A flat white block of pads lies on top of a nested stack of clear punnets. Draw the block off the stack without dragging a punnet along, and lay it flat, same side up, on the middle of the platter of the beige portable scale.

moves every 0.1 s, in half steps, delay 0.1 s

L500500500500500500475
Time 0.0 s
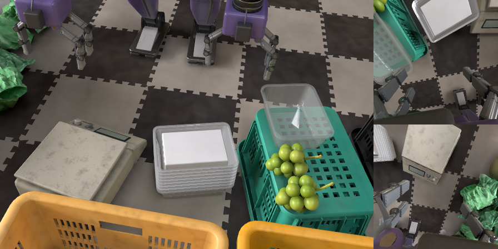C547 R428649440500600500401500517128e387586513 L535653439500600500401500517128e581596510

R489498505 L496500493500506500500
R471496514 L491500482500514500500
R448494526 L485500469500522500500
R428492537 L480502461500530500500
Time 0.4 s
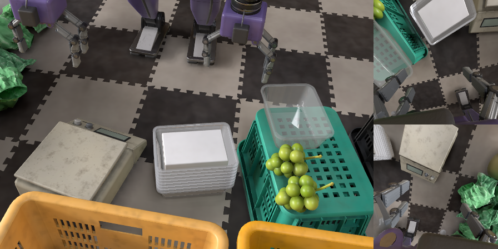C547 R422648443500600500401500517128e383583517 L533653436500600500404500526118e581596505

R429490534 L476502456500536500500
R444492527 L477504453500538500500
R466496517 L477506453500536500500
L477506453500536500500
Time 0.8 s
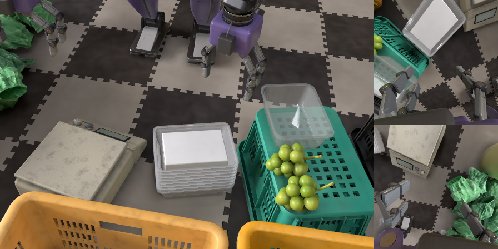C547 R410647449500600500401500517128e376577526 L528654426501600500415500552103e581595491

L475508454498536501500
L477512453498536501500
R500500500 L476516456500536500500
L477520457500536500500
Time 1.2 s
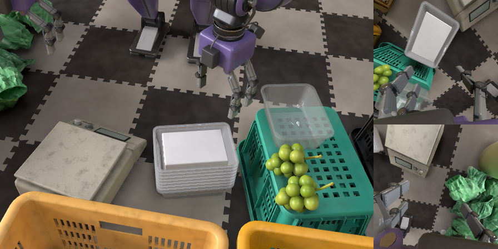C547 R410647449500600500401500517128e376577526 L523657415501600500433500574103e578593479

L481524460498536501500
L482528461499536503500
L483534466500536500500
L483538470500534500500
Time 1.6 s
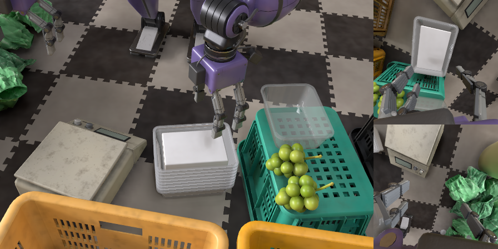C547 R410647449500600500401500517128e376577526 L519662408500600500453500588103e575592472

L486542478498534501500
L491546482498536501500
L495544489500532500500
L496534493500524500500
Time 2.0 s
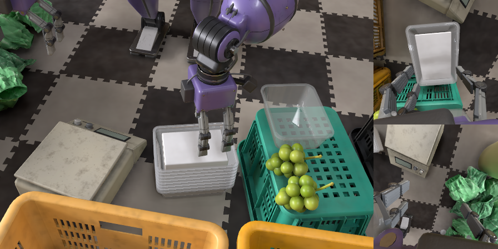C547 R410647449500600500401500517128e376577526 L517673403500600501481499598103e570590464

L498526497498516501500
L499520498498508501500
L501514502
hold
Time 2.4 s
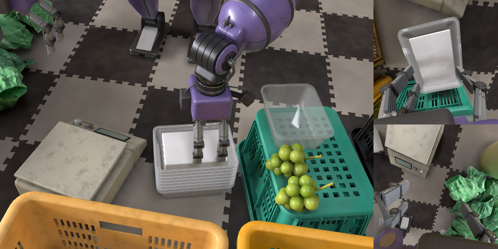C547 R410647449500600500401500517128e376577526 L516678402500600500489500599103e569591463

hold
hold
hold
L500504504
L500510507
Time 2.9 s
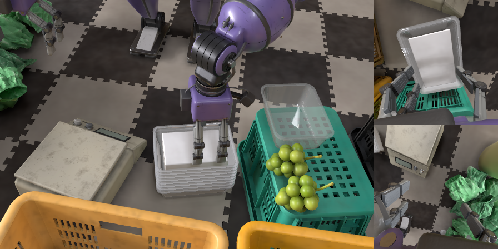C547 R410647449500600500401500517128e376577526 L517678403500600500488500599103e569591464

L499516506
L499518503
L500516500
L500512500500500500497
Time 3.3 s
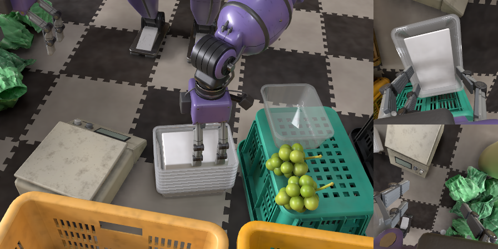C547 R410647449500600500401500517128e376577526 L517682404500600500488500599103e568591464

L499508498
L500506500
L500506500499500498496
L501508502
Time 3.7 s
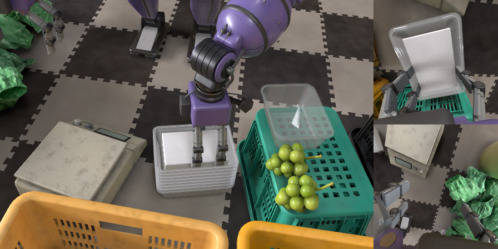C547 R410647449500600500401500517128e376577526 L516683403500600500488500599100e567592464

hold
L500506500
L500504500500500500495
hold
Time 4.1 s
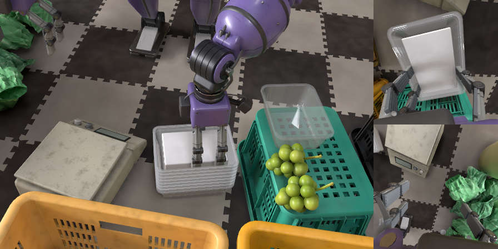C547 R410647449500600500401500517128e376577526 L516684403501600500488500599099e566592464

hold
hold
hold
hold
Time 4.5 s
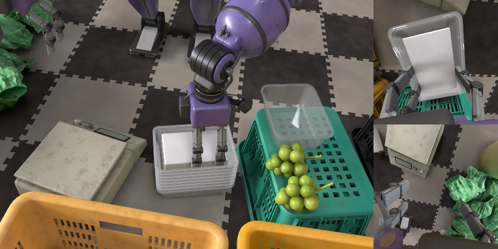C547 R410647449500600500401500517128e376577526 L516684403500600500488500599096e567592464

L501494502
L501482502
L499464498
L499450498
L500442500
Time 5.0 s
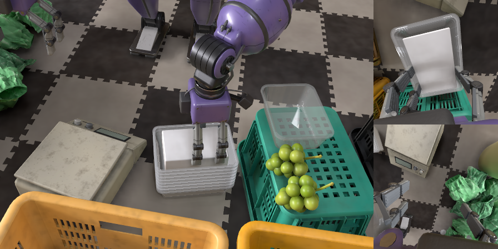C547 R410647449500600500401500517128e376577526 L516680404501600500488500599096e569591464

L502442499
L500454500
L500472500
L500488500
